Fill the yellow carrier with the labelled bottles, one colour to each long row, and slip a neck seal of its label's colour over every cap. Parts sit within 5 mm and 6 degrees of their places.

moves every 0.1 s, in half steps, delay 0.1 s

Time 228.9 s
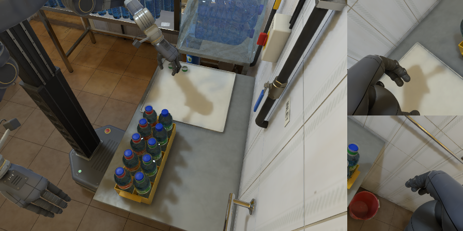C556 R416662294500600500592500460096t515488623i521606624m504606625r487607622l472604602e337663317 L496692443500600500412500547050t515486624i524421625m506421625r490460566l479461560e449656528

L539520600502470499500
L538524598502472499500e449504523
L537530596500472500500e452502521
L536534595500472500500
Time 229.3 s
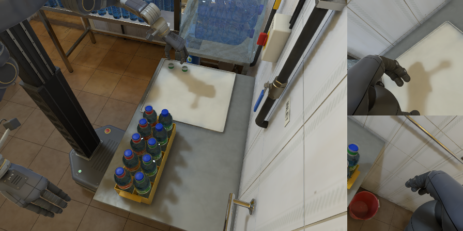C556 R416662294500600500592500460096t515488623i521606624m504606625r487607622l472604602e337663317 L505697465500600500404500526050t515486624i524421625m506421625r490460566l479461560e435658535

L534542591500472500500
L533550589502474499500
L531560581502476499500e473518497
L529570574500478500500e480520493
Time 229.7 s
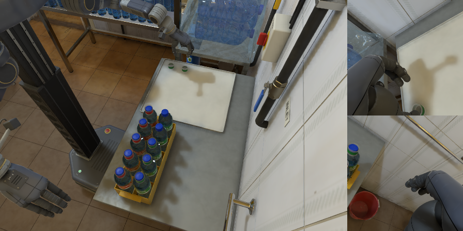C556 R416662294500600500592500460096t515488623i521606624m504606625r487607622l472604602e337663317 L513707485500600500400500506050t515486624i524421625m506421625r490460566l479461560e426662537

L521578560500482500500e483530487
L513584543502488499500e487534482
L509578527501492497500e492532482
L504568514
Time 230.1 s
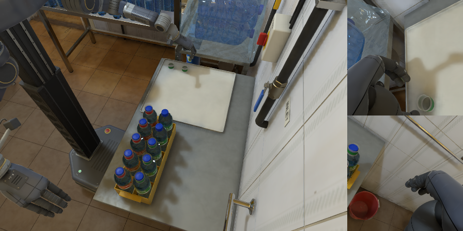C556 R416662294500600500592500460096t515488623i521606624m504606625r487607622l472604602e337663317 L517725497499600500400499494050t515486624i524421625m506421625r490460566l479461560e422667534

L501552506500498500500
L498536501
L497522499
hold
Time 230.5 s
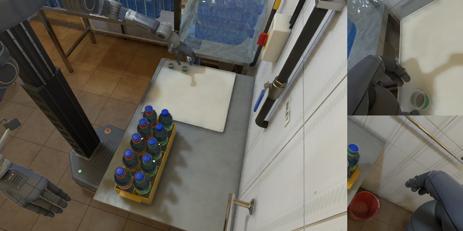C556 R416662294500600500592500460096t515488623i521606624m504606625r487607622l472604602e337663317 L518736498499600500400499493050t515486624i524421625m506421625r490460566l479461560e421672531

hold
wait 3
L499498498
hold
L500498500
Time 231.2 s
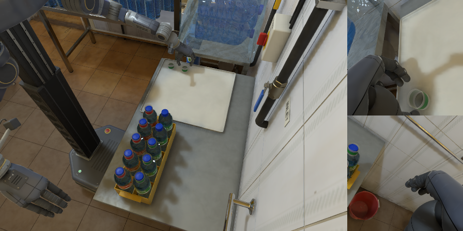C556 R416662294500600500592500460096t515488623i521606624m504606625r487607622l472604602e337663317 L518736498500600500400500493050t515486624i524421625m506421625r490460566l479461560e421673530

hold
hold
L497508502
L497518502
L497526502
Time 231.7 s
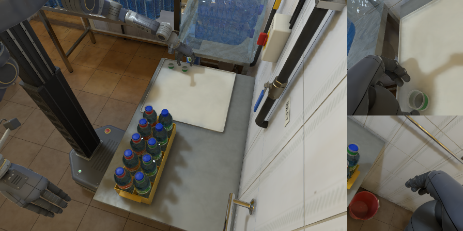C556 R416662294500600500592500460096t515488623i521606624m504606625r487607622l472604602e337663317 L518737498500600500400500493050t515486624i524421625m506421625r490460566l479461560e421673530

L497530502t500496500i500504500m500504500
L498526501t500492500i500508500m500508500
L498520501t501488499i499506500m500505499r500500499l500500499
Lt500498500i500502500m500502500r499500500l501500500
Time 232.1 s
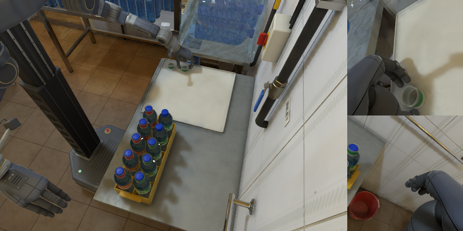C556 R416662294500600500592500460096t515488623i521606624m504606625r487607622l472604602e337663317 L518743498499600500400499493042t515482624i524425625m506424625r490460566l479461560e421675528

Lt500497500i500504500m500505500r500500501
Lm500504500r500500501
L498496501t500496499i500503499m500502499
L498486501t502478494i499510498m499508497r500500498l500500498e501490506
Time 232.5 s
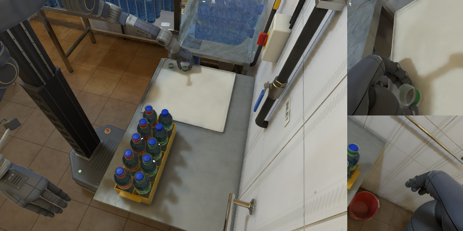C556 R416662294500600500592500460096t515488623i521606624m504606625r487607622l472604602e337663317 L518744498500600500400500493032t515477624i524430625m506430625r490460566l479461560e421676528

L498470501t503465487i498516495m499515494r500500497l500500497e502486511
L497448499t503468488i498517495r500500497e500480516
L498428497t503471490m500515495r500500497l501500497e503474521
L495412487500504500500t503475492i498515496m500514496r500500497e507468524
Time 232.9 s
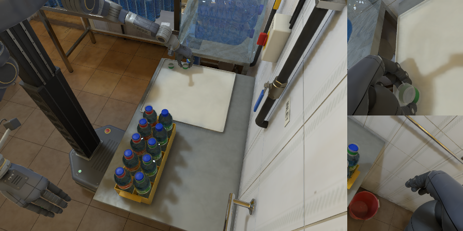C556 R416662294500600500592500460096t515488623i521606624m504606625r487607622l472604602e337663317 L518738498500600500400500493028t515473624i524430625m506430624r490460564l479461557e421673530

L491404473500508500500t502479493i499512497m500511497r500500497l501499498e511464524
L487406457500512500500t502483495i499509498m500508498r500500497l500500498e520464518
L485412442500514500500t501487497i499507499m500506498l500500498e527468514
L481424428500518500500t501490498i499506499m500505499r500499497l500500498e535472508
